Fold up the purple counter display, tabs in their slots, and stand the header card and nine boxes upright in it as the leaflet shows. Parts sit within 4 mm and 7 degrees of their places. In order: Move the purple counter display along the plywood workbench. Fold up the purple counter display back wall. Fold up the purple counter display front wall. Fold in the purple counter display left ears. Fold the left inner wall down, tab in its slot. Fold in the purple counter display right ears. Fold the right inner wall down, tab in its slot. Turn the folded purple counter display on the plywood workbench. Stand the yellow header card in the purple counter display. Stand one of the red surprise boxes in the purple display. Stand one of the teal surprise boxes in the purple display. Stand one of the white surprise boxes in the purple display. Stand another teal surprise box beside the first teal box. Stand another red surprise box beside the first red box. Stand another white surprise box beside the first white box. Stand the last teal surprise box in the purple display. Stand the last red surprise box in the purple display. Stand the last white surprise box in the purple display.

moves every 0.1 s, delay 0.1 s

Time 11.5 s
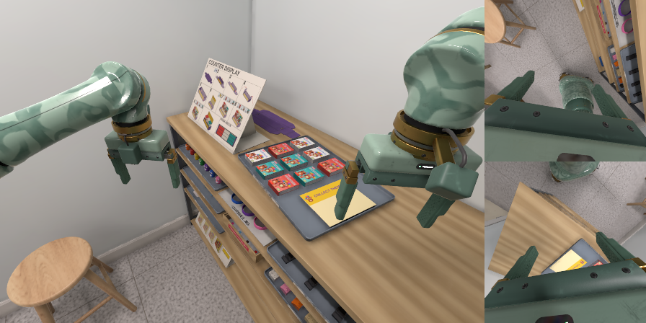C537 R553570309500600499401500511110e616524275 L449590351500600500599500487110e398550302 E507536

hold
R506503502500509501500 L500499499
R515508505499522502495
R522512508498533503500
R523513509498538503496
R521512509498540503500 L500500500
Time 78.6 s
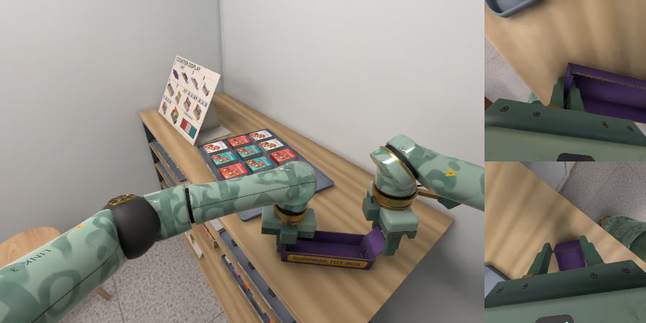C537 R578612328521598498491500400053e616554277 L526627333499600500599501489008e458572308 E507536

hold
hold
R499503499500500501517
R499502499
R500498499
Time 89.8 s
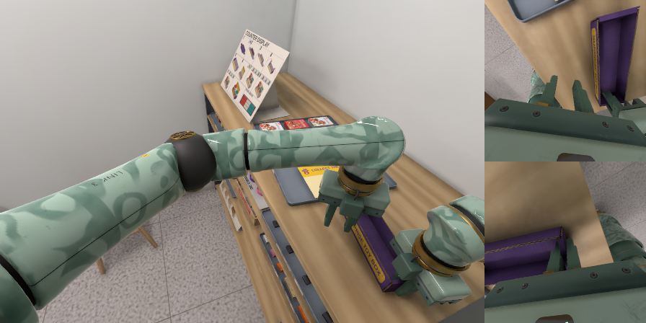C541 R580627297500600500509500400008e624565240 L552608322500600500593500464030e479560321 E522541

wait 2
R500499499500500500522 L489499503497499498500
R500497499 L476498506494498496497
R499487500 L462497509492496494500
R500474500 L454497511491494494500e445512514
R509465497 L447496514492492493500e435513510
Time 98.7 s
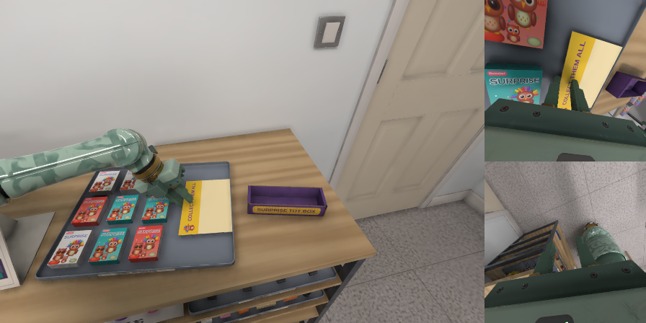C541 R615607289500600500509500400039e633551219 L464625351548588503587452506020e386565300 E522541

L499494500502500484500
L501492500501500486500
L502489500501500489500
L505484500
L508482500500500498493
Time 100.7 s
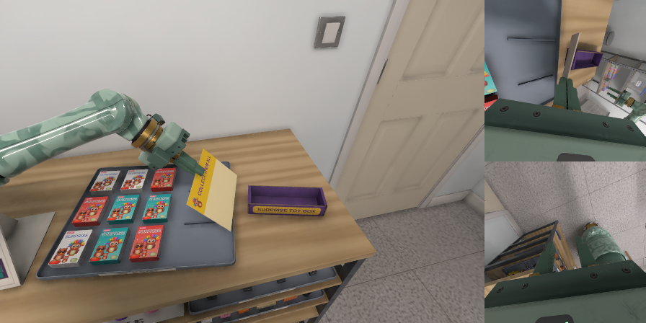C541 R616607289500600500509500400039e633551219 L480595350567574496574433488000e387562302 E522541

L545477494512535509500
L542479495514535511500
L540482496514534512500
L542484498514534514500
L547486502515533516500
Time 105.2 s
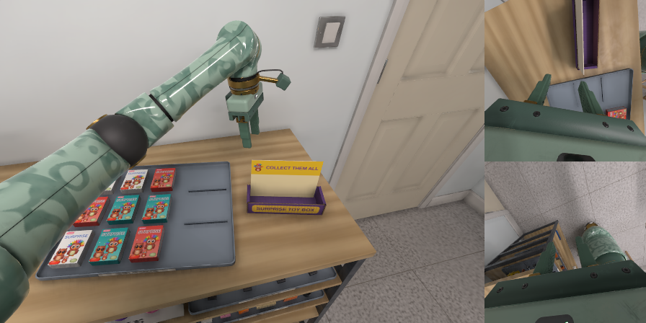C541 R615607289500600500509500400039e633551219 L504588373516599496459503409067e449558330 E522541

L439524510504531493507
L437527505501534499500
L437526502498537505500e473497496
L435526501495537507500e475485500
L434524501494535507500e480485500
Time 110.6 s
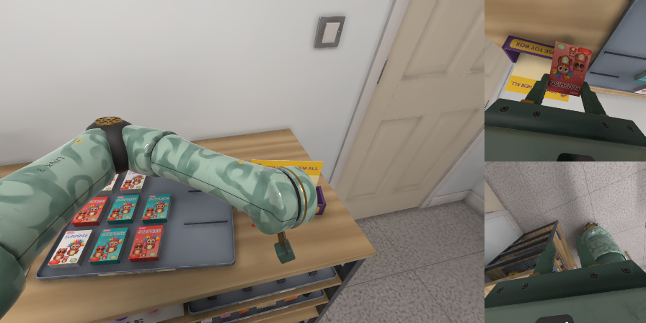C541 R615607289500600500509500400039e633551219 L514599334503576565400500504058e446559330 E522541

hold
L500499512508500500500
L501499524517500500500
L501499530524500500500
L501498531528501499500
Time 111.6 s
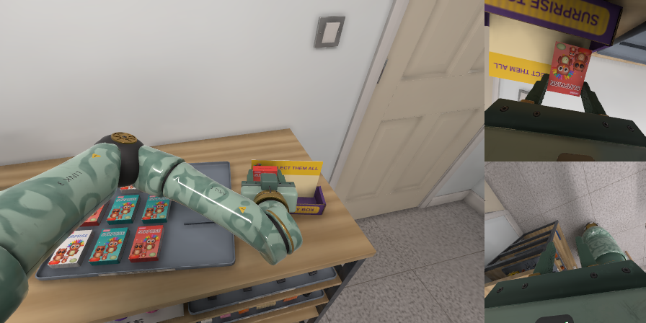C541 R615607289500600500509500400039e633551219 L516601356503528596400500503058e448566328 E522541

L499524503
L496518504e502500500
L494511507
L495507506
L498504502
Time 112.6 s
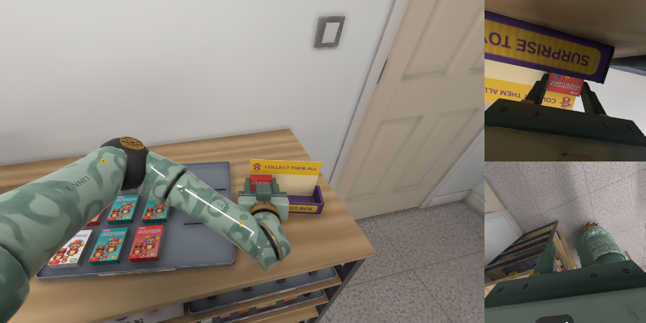C541 R615607289500600500509500400039e633551219 L514611360504525597400500504058e449567327 E522541

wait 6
L500500500500500500510
hold
L500499500
hold
L499497497
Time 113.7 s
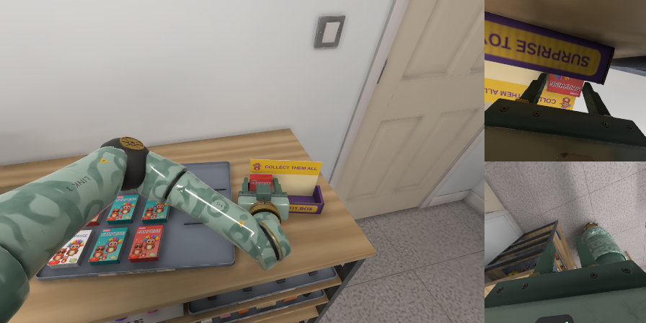C541 R615607289500600500509500400039e633551219 L514611359504525597400500504068e449567327 E522541

L499492488499500500500
L497487479498499502500
L488481472496497507500
L476481472490497511504
L459489483480501513500
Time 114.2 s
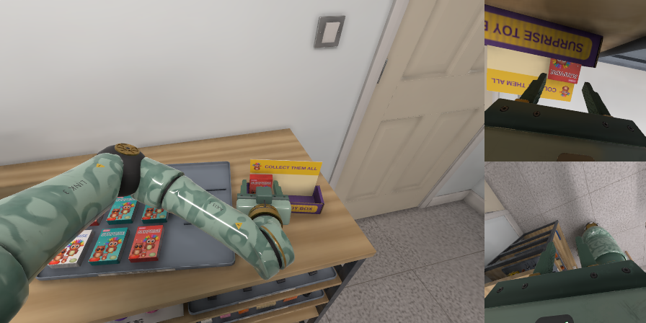C541 R615607289500600500509500400039e633551219 L512606351501529596400496502068e446572326 E522541

L446500494471506512504
L445506500465511507500e422461496
L451508501462513504503e419466484
L456507502462509505500
L458505502462501508500
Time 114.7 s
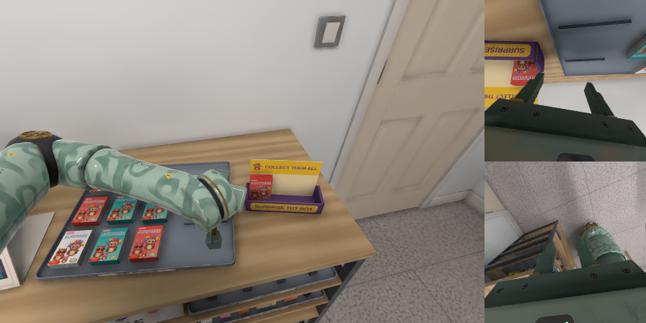C541 R615607289500600500509500400039e633551219 L487606348503573568404484522077e414561323 E522541

L459505503462492511500
L460505503464486511500
L459504504466480509500
L457504506469476504500
L456505510474477496500
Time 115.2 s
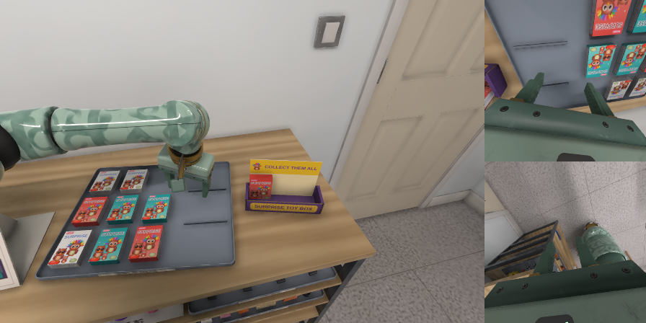C541 R615607289500600500509500400039e633551219 L465609349484598509403483518077e405550321 E522541

L458506511481481490500
L465505506489488488500
L474503501495493490500
L487501499
L496501499
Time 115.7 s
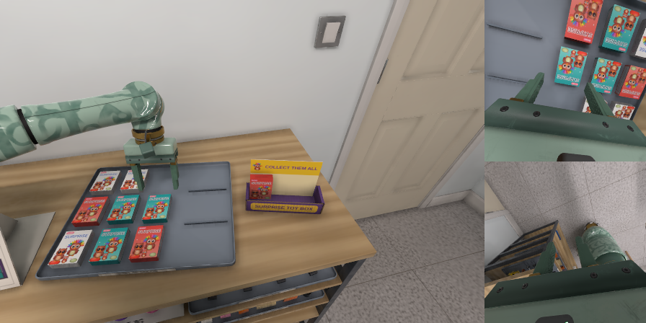C541 R615607289500600500509500400039e633551219 L446612353501597475400499493077e396550314 E522541

L500500500500500500500
hold
hold
L499513498500500500495
L498526497
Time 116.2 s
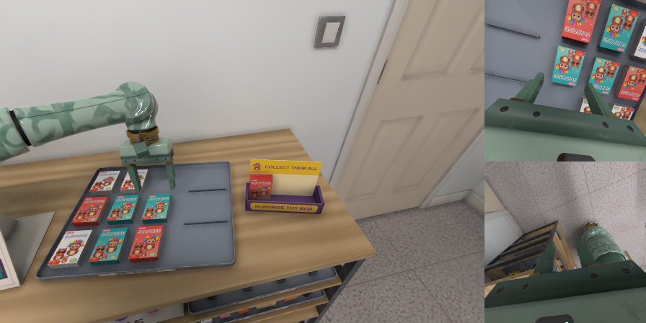C541 R615607289500600500509500400039e633551219 L445612353502597474400500492077e395550314 E522541

L498528497500501500500
L499522499
L500515500
L500509500
L500504499
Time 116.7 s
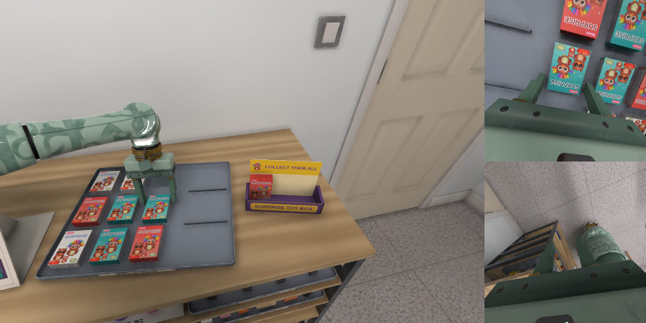C541 R615607289500600500509500400039e633551219 L445624352502596474400500493072e396555314 E522541

hold
hold
L499499500500500500483
hold
hold
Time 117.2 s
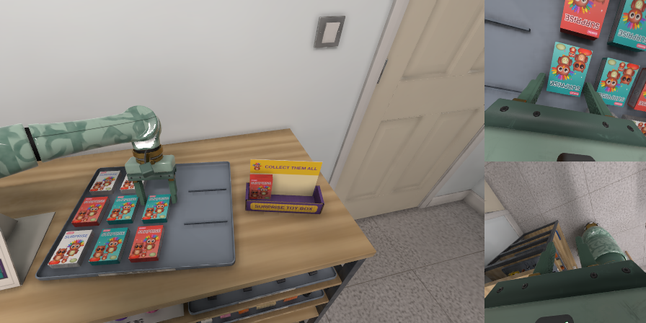C541 R615607289500600500509500400039e633551219 L445625352502597474400500493069e396556313 E522541

hold
hold
L500500500500500500496
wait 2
L500486499
L504473498501500500500
L520470495502501502500
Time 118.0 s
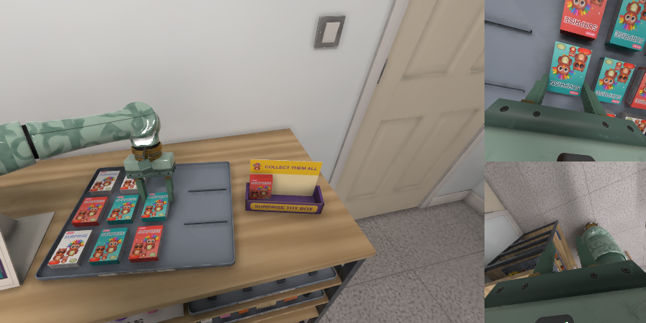C541 R615607289500600500509500400039e633551219 L445622352502597474400500493058e396555313 E522541

L538474490502503505500
L555480487504504505500e528491521
L563485486507503504500
L566489486510502501500
L567490486513501499500
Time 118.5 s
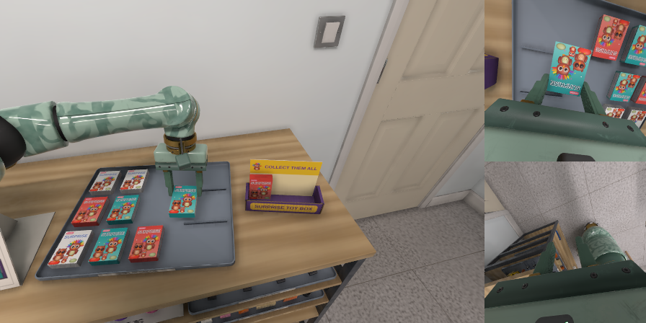C541 R615607289500600500509500400039e633551219 L469610347494598484400493497058e406550321 E522541

L568491486518501499500
L567490487522501500500
L567490488526502502500
L567490490529503503500
L567490490529505502500
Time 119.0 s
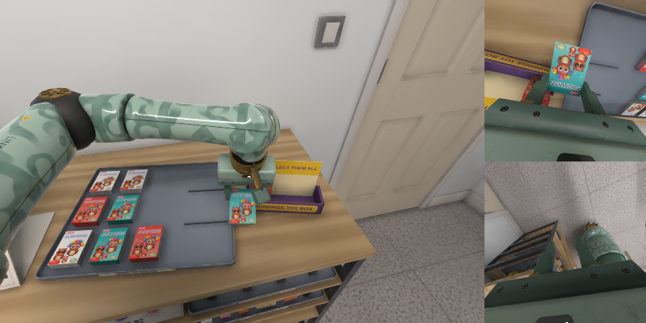C541 R615607289500600500509500400039e633551219 L505606340492597522400492498058e432547330 E522541

L568489489528505500500
L563490490523505497500
L556491490518505494500
L544493492513504493500
L531495495508502495500
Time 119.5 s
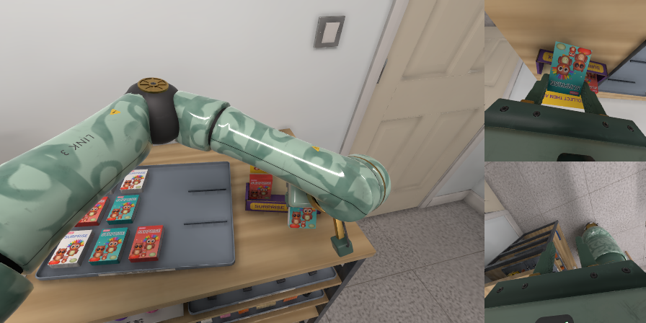C541 R615607289500600500509500400039e633551219 L537601335499580560400496503058e469542327 E522541

L517498497504501497500
hold
L500500500
hold
L500499502501500500500
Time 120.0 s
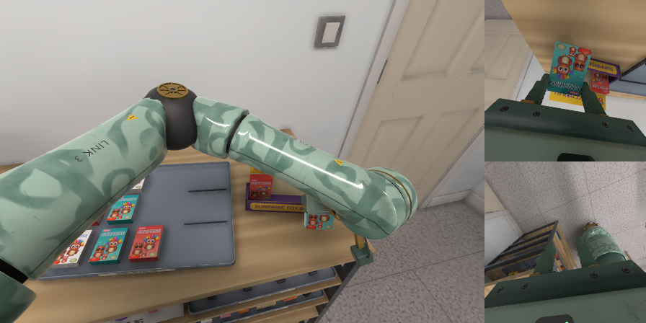C541 R615607289500600500509500400039e633551219 L544600333503576564400500504058e476543325 E522541

L499499512508500500500
L499498524516500499500
L499497531523501499500
L499496532527501499500
L499496532529501499500
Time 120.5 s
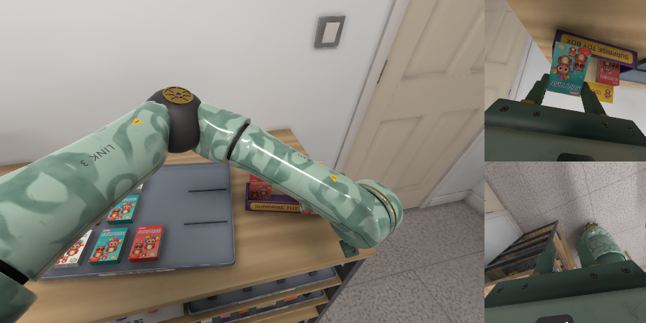C541 R615607289500600500509500400039e633551219 L544599344504558581400500505058e477544324 E522541

L499497531528501499500
L499509525520501499500
L499521517511501500500
L499527508505501500500
L499525502
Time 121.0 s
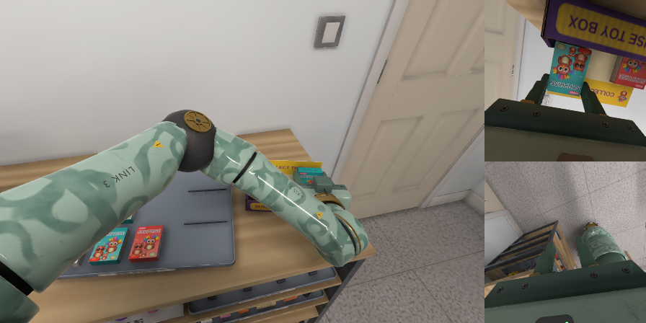C541 R615607289500600500509500400039e633551219 L544604357506526596400499506058e480551322 E522541

L503518503
L506512506
L504507505
L501505501
L500503500
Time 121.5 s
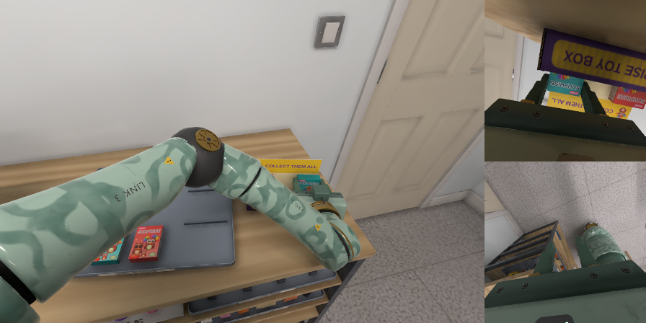C541 R615607289500600500509500400039e633551219 L545611359506525597400500507058e483557320 E522541

hold
hold
hold
L500500500500500500500
hold
hold
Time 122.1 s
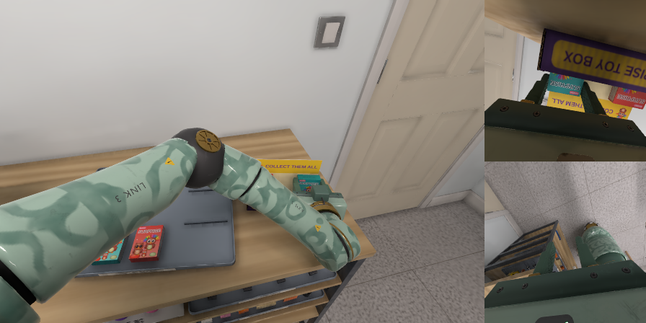C541 R615607289500600500509500400039e633551219 L546611359506525597400500507058e483557320 E522541

hold
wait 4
L500499500500500500510
hold
hold
L499495493
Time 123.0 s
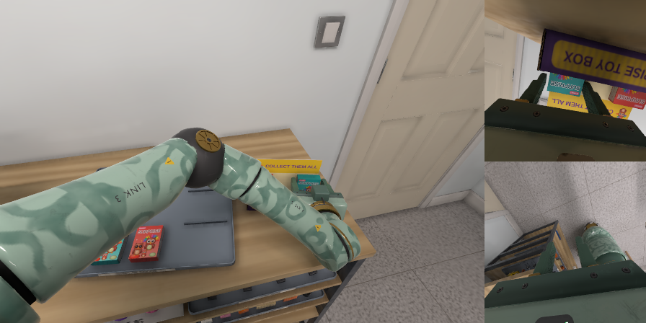C541 R615607289500600500509500400039e633551219 L546611359506525597400500507068e483557319 E522541

L498489483499500500500
L493480476498497500500
L485471472498493498500
L471469477497487496500e487498507
L458471489496481494500e487486509
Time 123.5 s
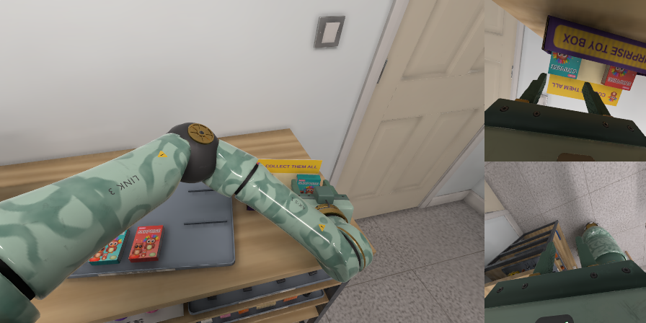C541 R615607289500600500509500400039e633551219 L542603350503527596400501502068e480556321 E522541

L449473499495476492504e495451508
L442476505495470490500e504423500
L434478509495463488505e498424496
L435483511496460486500e486448498
L438490512497460485500e478468502
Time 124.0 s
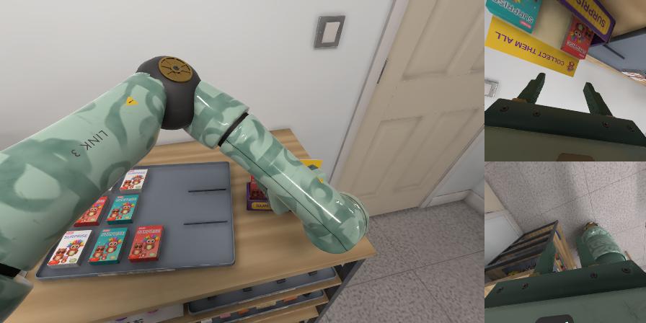C541 R615607289500600500509500400039e633551219 L515590350466538586411515458073e476531324 E522541

L442496514498460485500e474481505
L446500515500461485503e469490507
L450503516501462484500
L452506516502462483500
L455509516503463483500
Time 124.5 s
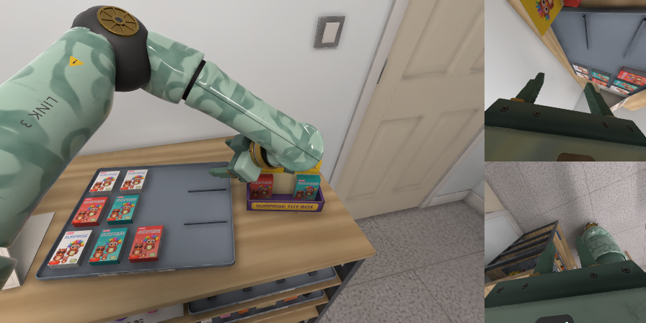C541 R615607289500600500509500400039e633551219 L485589358431555547466533412076e460521327 E522541

L457511517503463483500
L460513517503464483500
L461514517503465483503e459518504
L460515518504464482500e456523503
L459518518504464483500
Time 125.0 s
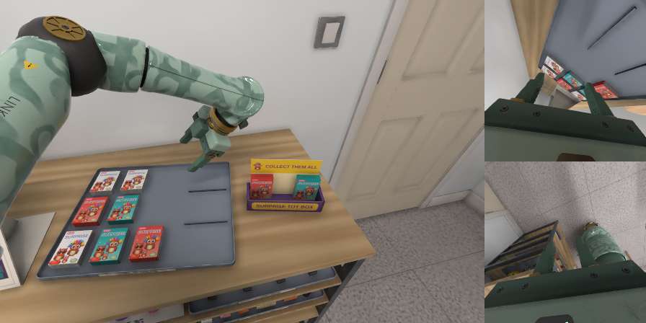C541 R615608289500600500509500400039e633551219 L463595367435576503539537416076e441526330 E522541

L458519518504464483500
L458518518504464483500
L455519518504464483500
L454520518504466483500
L455518516504470485500
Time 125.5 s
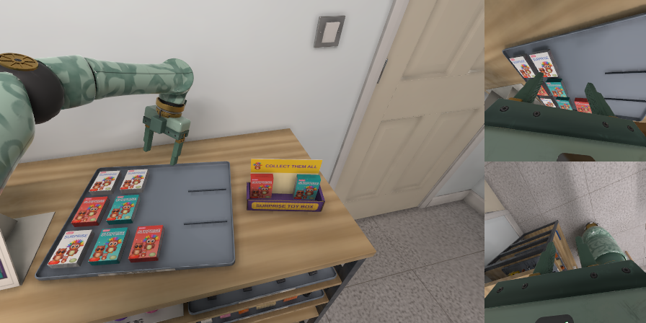C541 R615607289500600500509500400039e633551219 L441605376471593476591519464079e423536328 E522541

L458514513503474488500
L467510509502481492500
L477507506502488495500e495514498
L488504503e497509498
L496501500
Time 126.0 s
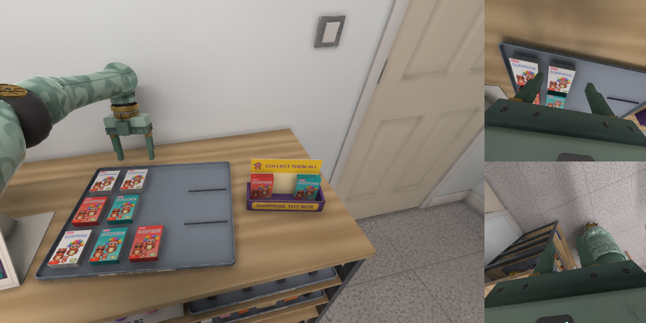C541 R615607289500600500509500400039e633551219 L422612383501596474600500506079e416545326 E522541

hold
hold
hold
hold
hold
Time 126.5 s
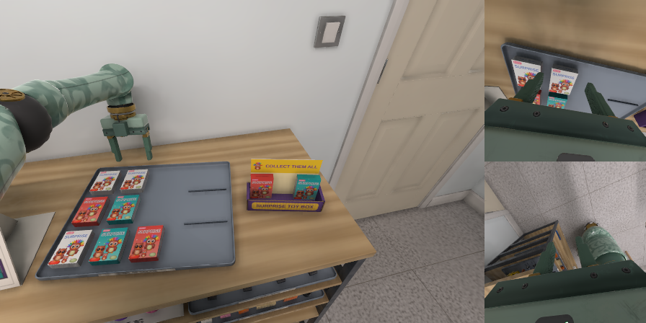C541 R615607289500600500509500400039e633551219 L421612383502597474600500506079e415546326 E522541

L501500500
hold
hold
hold
L499512500500500500493
L498525500
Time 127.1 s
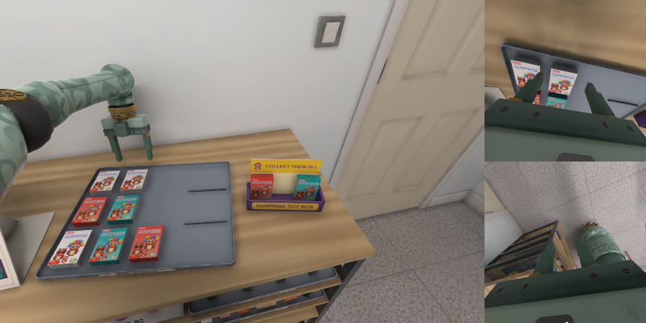C541 R615607289500600500509500400039e633551219 L421613383502597474600500506079e416546326 E522541

L498528500500499500500
L499522500
L499515500
L500509500
hold
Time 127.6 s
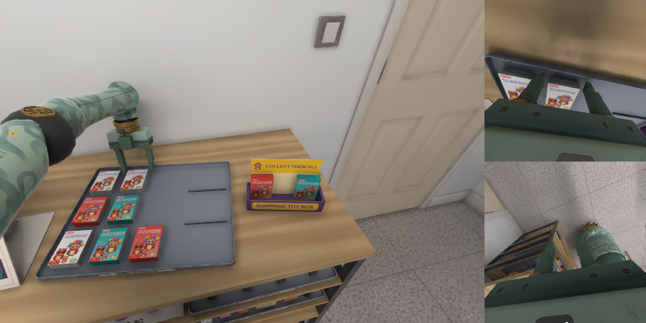C541 R615607289500600500509500400039e633551219 L421624383502596474600500507072e421554327 E522541

hold
hold
L499499500500500500483
hold
L500500499
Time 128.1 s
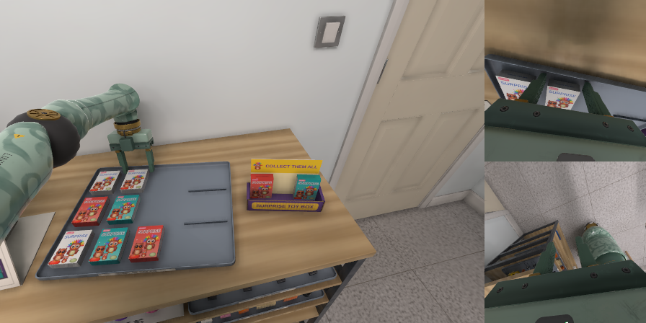C541 R615607289500600500509500400039e633551219 L420625383502597474600500507059e422554327 E522541

L500500499
L500500499500500500496
hold
hold
L500486500
L503473499
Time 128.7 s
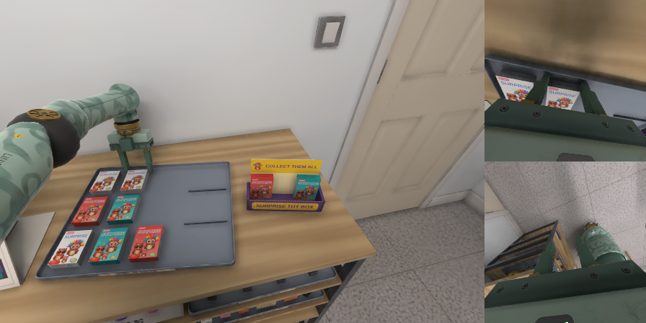C541 R615607289500600500509500400039e633551219 L421625383502597474600500507058e422554327 E522541

L518468491498502504500
L536471482497504507500
L550477476499506508500
L558481472503507506500
L560483472510507504500
